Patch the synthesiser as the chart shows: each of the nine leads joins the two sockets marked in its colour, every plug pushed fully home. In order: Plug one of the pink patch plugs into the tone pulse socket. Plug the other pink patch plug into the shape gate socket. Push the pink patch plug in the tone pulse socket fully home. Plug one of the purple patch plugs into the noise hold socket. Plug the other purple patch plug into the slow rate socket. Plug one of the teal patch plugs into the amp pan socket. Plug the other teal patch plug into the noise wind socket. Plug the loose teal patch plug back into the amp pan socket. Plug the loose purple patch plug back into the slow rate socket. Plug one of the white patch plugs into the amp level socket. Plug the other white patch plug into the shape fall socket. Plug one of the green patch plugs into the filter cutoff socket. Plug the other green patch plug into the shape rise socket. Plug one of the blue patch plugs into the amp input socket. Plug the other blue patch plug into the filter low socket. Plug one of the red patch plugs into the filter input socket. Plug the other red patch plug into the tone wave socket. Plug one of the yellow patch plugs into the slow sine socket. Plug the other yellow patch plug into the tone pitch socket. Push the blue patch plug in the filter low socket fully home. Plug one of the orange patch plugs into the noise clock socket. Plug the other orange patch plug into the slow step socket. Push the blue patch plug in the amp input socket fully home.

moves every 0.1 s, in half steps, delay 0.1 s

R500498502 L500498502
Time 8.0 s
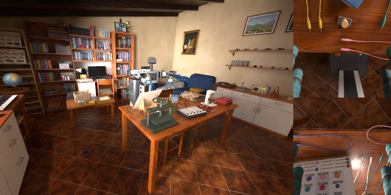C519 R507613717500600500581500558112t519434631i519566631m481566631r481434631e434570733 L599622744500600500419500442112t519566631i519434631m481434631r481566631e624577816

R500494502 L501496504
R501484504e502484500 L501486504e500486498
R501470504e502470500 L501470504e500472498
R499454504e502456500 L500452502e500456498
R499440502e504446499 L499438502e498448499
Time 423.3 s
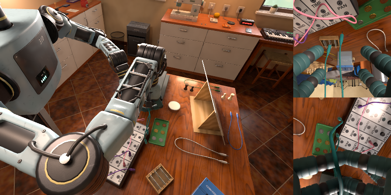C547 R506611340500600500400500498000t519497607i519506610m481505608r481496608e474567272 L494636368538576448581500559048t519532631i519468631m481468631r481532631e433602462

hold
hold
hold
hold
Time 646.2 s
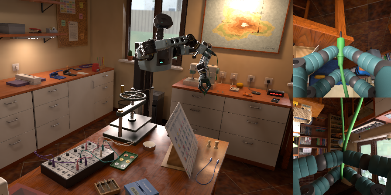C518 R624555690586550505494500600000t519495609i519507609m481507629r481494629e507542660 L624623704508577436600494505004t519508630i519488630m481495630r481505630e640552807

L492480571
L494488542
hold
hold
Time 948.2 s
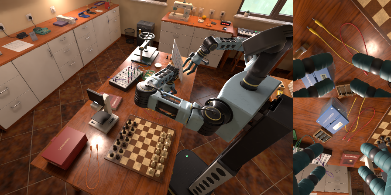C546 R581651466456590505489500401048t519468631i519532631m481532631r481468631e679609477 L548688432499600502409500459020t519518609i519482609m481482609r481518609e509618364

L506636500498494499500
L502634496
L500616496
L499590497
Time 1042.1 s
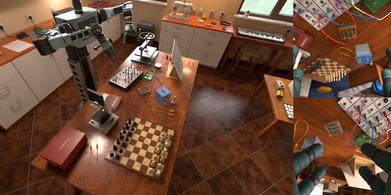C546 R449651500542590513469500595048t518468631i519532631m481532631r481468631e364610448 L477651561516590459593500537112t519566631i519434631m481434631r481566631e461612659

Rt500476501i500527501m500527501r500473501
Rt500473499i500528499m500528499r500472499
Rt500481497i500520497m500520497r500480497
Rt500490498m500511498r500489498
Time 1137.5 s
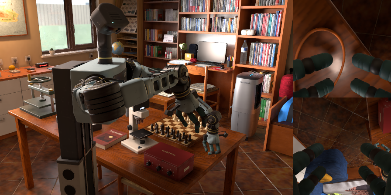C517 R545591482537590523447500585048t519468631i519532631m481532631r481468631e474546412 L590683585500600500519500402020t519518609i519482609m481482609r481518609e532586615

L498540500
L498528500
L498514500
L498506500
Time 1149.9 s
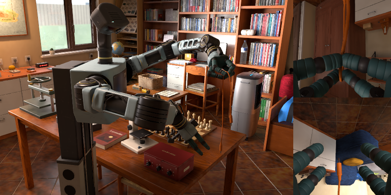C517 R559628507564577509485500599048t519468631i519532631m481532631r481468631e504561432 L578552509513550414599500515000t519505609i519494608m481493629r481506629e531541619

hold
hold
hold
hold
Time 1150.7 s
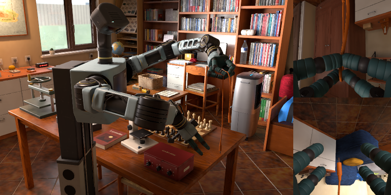C517 R559628507564577509485500599048t519468631i519532631m481532631r481468631e504561432 L578552509513550414599500515000t519505609i519494608m481493629r481506629e531541619

hold
hold
hold
hold
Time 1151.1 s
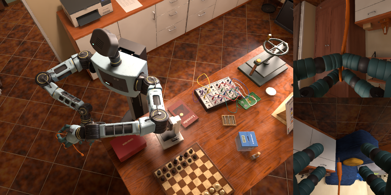C558 R381815365489577437599500484048t519468631i519532631m481532631r481468631e327749440 L377740346414550514484500401000t519505609i519494608m481493629r481506629e497729357

hold
hold
hold
hold
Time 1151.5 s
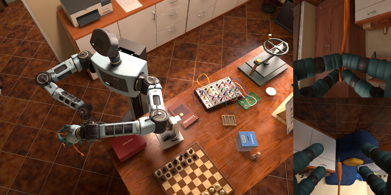C558 R381815365489577437599500484048t519468631i519532631m481532631r481468631e327749440 L377740346414550514484500401000t519505609i519494608m481493629r481506629e497729357

hold
hold
hold
hold
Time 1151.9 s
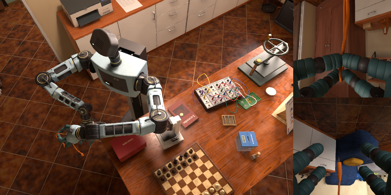C558 R381815365489577437599500484048t519468631i519532631m481532631r481468631e327749440 L377740346414550514484500401000t519505609i519494608m481493629r481506629e497729357

hold
hold
hold
hold
R495492481499500502500t500505500i500495500m500495500r500505500
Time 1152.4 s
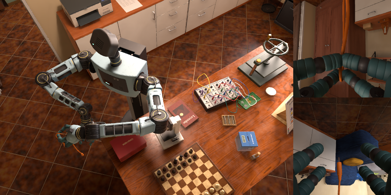C558 R381815365489577437599500484048t519468631i519532631m481532631r481468631e327749440 L377740346414550514484500401000t519505609i519494608m481493629r481506629e497729357

R489486459497500505500
R485480444498500507500t500505500i500495500m500495500r500505500e516486477
R484480440498498509500t500506500i500495500m500495500r500505500e520482474
R484484442t500505500i500495500m500495500r500505500
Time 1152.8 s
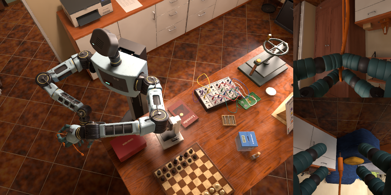C558 R380814360488576436599502484039t519473631i519528631m481528631r481472631e328748438 L377740346414550514484500401000t519505609i519494608m481493629r481506629e497729357

R487490445t500502500i500498500m500498500r500502500
R490496447t500508498i500487497m500487497r500513497
R492496448t500501500i500499500m500499500r500501500
R494498456498500501500i500499500m500500501r500500501
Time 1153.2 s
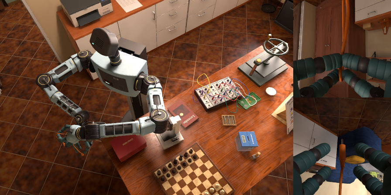C558 R377812350486576436599505485028t519478631i519522631m481522631r481478631e331747434 L377740346414550514484500401000t519505609i519494608m481493629r481506629e497728357

R495498466i500503501m500503501
R497498482
Rm500501500r500499500
hold
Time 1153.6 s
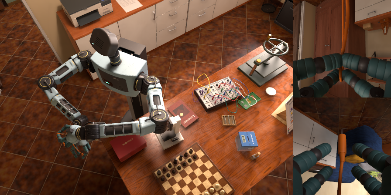C558 R376812343486575436599505485027t519478631i519521631m481521631r481478631e334747431 L377740346414550514484500401000t519505609i519494608m481493629r481506629e497728357

hold
R499500504
R500500506
hold
hold
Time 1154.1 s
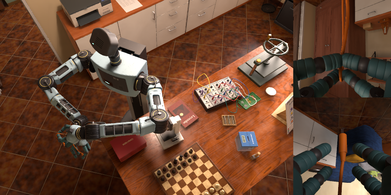C558 R376812343486575435599505485027t519478631i519521631m481522631r481478631e333747431 L377740346414550514484500401000t519505609i519494608m481493629r481506629e497728357

hold
Rt500506500i500495500m500495500r500505500
hold
R503498503t500506500i500495500m500495500r500505500
Rt500506500i500495500m500495500r500505500
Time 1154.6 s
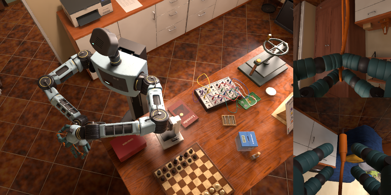C558 R376812343486575435599505485020t519482631i519518631m481519631r481481631e333747432 L377740346414550514484500401000t519505609i519494608m481493629r481506629e497728357

Rt500506500i500495500m500495500r500505500
Rt500506500i500495500m500495500r500505500
Rt500506500i500495500m500495500r500505500
Rt500501500i500500499m500495500r500505500
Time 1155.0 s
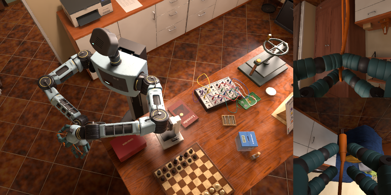C558 R377812344486575435599505485009t519489632i519514631m481514631r481486631e333747432 L377740346414550514484500401000t519505609i519494608m481493629r481506629e497728357

Rt500500499i500500499m500495500r500505500
Rm500495500r500505500
Rm500495500r500505500
Rt500507497i500491497m500493496r500508496
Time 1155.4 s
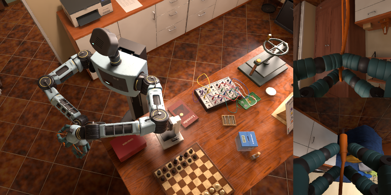C558 R377812343486575435599505485009t519489631i519515631m481508631r481492631e333747432 L377740346414550514484500401000t519505609i519494608m481493629r481506629e497728357

Rt500512495i500484493m500487492r500514492
Rt500508497i500489496m500491495r500509495
Ri500489496
Ri500488495r500509495
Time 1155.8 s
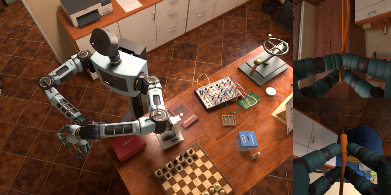C558 R377812343486575435599505485006t519491630i519513631m481506630r481494630e333747432 L377740346414550514484500401000t519505609i519494608m481493629r481506629e497728357

Rt500507497m500490495
Rt500508497i500487495r500510495
hold
Ri500486495m500489495r500511495
Ri500485494m500489494r500511494
Rt500509496m500488494r500512494
Ri500485493
Ri500484493m500487494
R500496508t500510496r500513494 L499498502
R504490528m500487493r500513493 L492498502
R507482550i500483492r500514492 L484498502
R512474575t500511495m500486492 L474500503
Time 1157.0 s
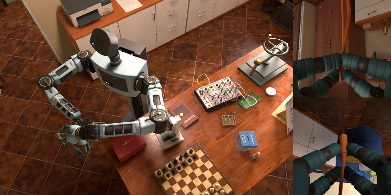C558 R377812345486575435599505485005t519492631i519513631m481505630r481494630e333747432 L376740346414550514484500401000t519505609i519494608m481493629r481506629e496728357

R515466593t500512494i500480490m500484491r500517491 L468500503
R516464603t500514494i500478489m500482490r500519490 L465500501
R516464603t500514493i500477488m500480489r500520489e470476543 L465498501
R514468589r500520488 L471498500
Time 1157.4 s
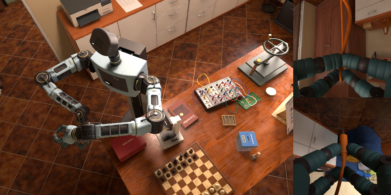C558 R379807359486575435599505485005t519492631i519513631m481505630r481495630e328745439 L372740346414550514484500401000t519505609i519494608m481493629r481506629e492727357

R511476572 L477498500
R508484543m500480488
hold
hold
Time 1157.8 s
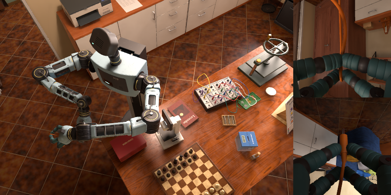C558 R381802371486575435599505485004t519492630i519513631m481505630r481495630e325742444 L367740345414550514484500401000t519505609i519494608m481493629r481506629e487727357

hold
hold
hold
hold
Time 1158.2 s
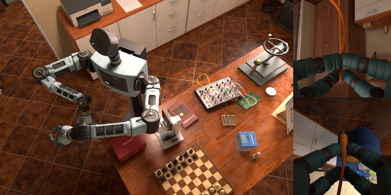C558 R381802372486575435599505485004t519492630i519513631m481505630r481495630e324742444 L367740345414550514484500401000t519505609i519494608m481493629r481506629e487727357

R503498503
hold
hold
hold
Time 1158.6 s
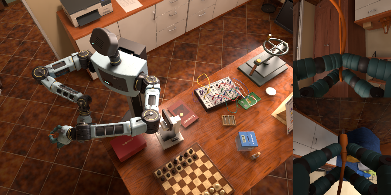C558 R381802372486575435599505485004t519492630i519513631m481505630r481495630e325742444 L367740345414550514484500401000t519505609i519494608m481493629r481506629e487727357

hold
hold
hold
hold
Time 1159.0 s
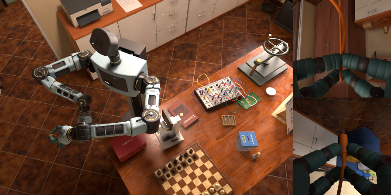C558 R381802372486575435599505485004t519492630i519513631m481505630r481495630e325742444 L367740345414550514484500401000t519505609i519494608m481493629r481506629e487727357

hold
hold
B499500500
B493500502
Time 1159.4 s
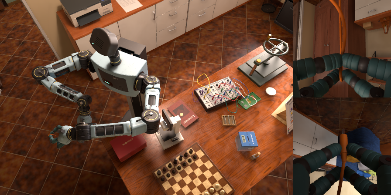C558 R381802372486575435599505485004t519492630i519513631m481505630r481495630e325742444 L367740345414550514484500401000t519505609i519494608m481493629r481506629e487727357

Ri500476487 B484500506
B474500509
B464501512
L507494511 B456501515
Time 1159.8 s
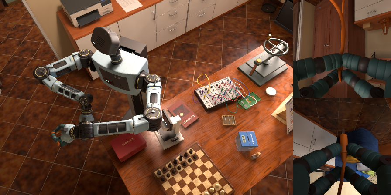C558 R385802376487575435599505486004t519492630i519513631m481505630r481495630e328742448 L371741349414550513485501401000t519505609i519494608m481493629r481506629e492727363

B449500518
B442500520
B437500522
B433500523
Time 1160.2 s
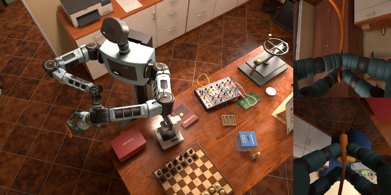C558 R400802392490575435599505491004t519492630i519513631m481505630r481495630e339742460 L388740364414550508490500400000t519505609i519494608m481493629r481506629e507727384

B431500524
B429500525
R501500502 B429500525
B431500524
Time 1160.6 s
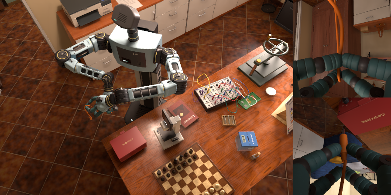C558 R419802415495575434600505498004t519492630i519513631m481505630r481495630e353742479 L409740387413550502497500400000t519505609i519494608m481493629r481506629e526727415

B435500523
B439500521
B444500519
B451500517
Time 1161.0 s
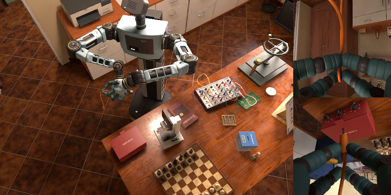C558 R436802439499575434600505505004t519492630i519513631m481505630r481495630e366742497 L427740410413550496504500400000t519505609i519494608m481493629r481506629e542727445

B459500514
B468501511
B477501508
B487500505
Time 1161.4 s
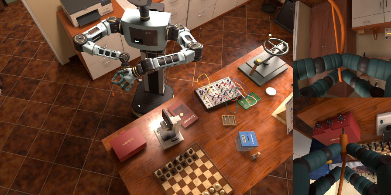C558 R445802455502575434599505509004t519492630i519513631m481505630r481495630e373742510 L438740425413550492509500400000t519505609i519494608m481493629r481506629e551727465

B493501505
B489505515
B478510532
B466514549
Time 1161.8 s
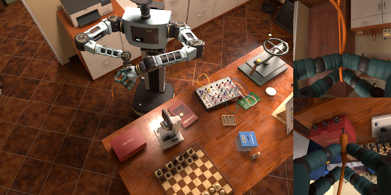C558 R449803457504575434599505512004t519492630i519513631m481505630r481495630e376742512 L442741427414550491511501401000t519505609i519494608m481493629r481506629e556727472

L520488519498500501500 B459517559
B457519561
B461517556
B470513543
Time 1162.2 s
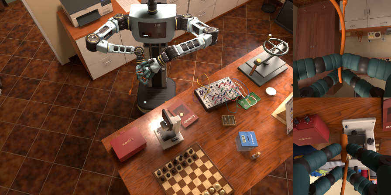C558 R478801469514575435596506528004t519492630i519513631m481505630r481495630e396742509 L477739439416550477527500404000t519505609i519494608m481493629r481506629e580727499

B483507525
B496505512
B507512515
B515525530
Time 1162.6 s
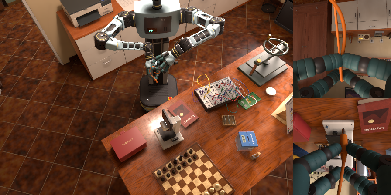C558 R492802476520575437593505536004t519492630i519513631m481505630r481495630e407742509 L493740446419550469535500406000t519505609i519494608m481493629r481506629e590727514

B520538546
B524547558
B526553565
B526554566
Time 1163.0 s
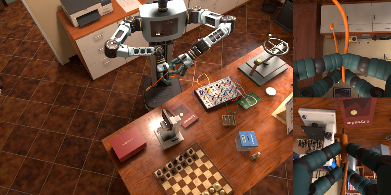C558 R520802467528575440588505547004t519492630i519513631m481505630r481495630e433742491 L525740437424550460547500412000t519505609i519494608m481493629r481506629e615727520

B525551562
B522544554
B517533542
B510521526
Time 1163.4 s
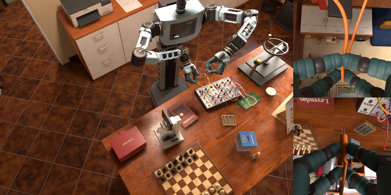C558 R564802464538575446578505562004t519492630i519513631m481505630r481495630e472742471 L575740436432550447562500421000t519505609i519494608m481493629r481506629e647727532

hold
hold
hold
Rt500513494i500475486
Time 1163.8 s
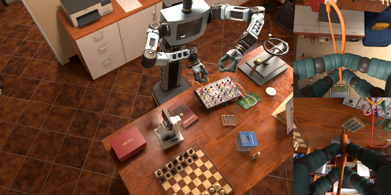C558 R575802465540575448575505566004t519492630i519513631m481505630r481495630e482742468 L587740438434550443565500424000t519505609i519494608m481493629r481506629e654727537

hold
hold
hold
hold
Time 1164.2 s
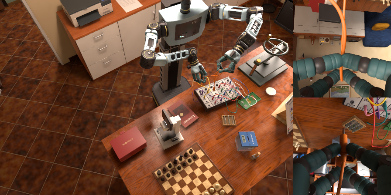C558 R575802465540575448575505566004t519492631i519512630m481505630r481495630e483742468 L586740437434550444565500424000t519505609i519494608m481493629r481506629e654727536

hold
hold
hold
L501500502
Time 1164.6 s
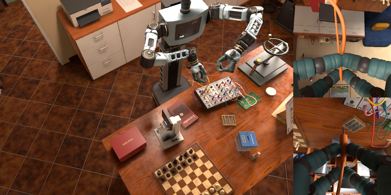C558 R574802465541575448575505566004t519492631i519512630m481505630r481495630e483742468 L586740437435550444565500424000t519505609i519494608m481493629r481506629e654727537

hold
hold
hold
hold
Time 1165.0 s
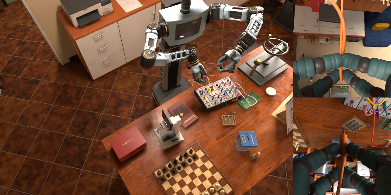C558 R574802465540575448575505566004t519492631i519512630m481505630r481495630e483742468 L586740437434550444565500424000t519505609i519494608m481493629r481506629e654727536

hold
hold
hold
hold
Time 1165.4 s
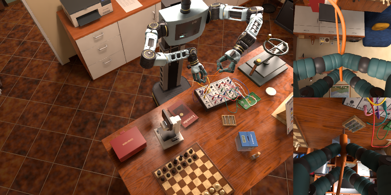C558 R574802465540575448575505566004t519492631i519512630m481505630r481495630e483742468 L586740437434550444565500424000t519505609i519494608m481493629r481506629e654727536

hold
hold
hold
hold
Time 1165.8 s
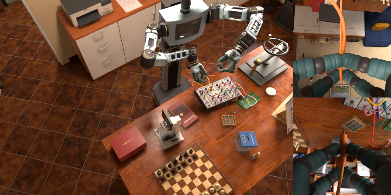C558 R574802465540575448575505566004t519492631i519512630m481505630r481495630e483742468 L586740437434550444565500424000t519505609i519494608m481493629r481506629e654727536

R504502505500502500500 L503500510500502500500
R528514517502510499500 L518510543500510500500
R556530530504520499500 L539520581500520500500
R580540542503528497500 L555528609500526500500
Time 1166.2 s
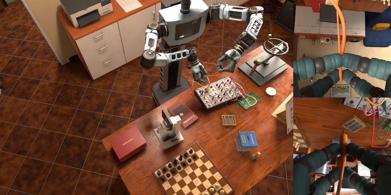C558 R575803465540575447576505564004t519492631i519512630m481505630r481495630e485742468 L586741439434550445564500423000t519505609i519494608m481493629r481506629e655728538

R590544548503530497500 L562532622500530500500
R590546550503532497500 L562532626500532500500
R588546550503532497500e633546532 L557532625500532500500
R586546549505532496500e626544542 L553532624500532500500
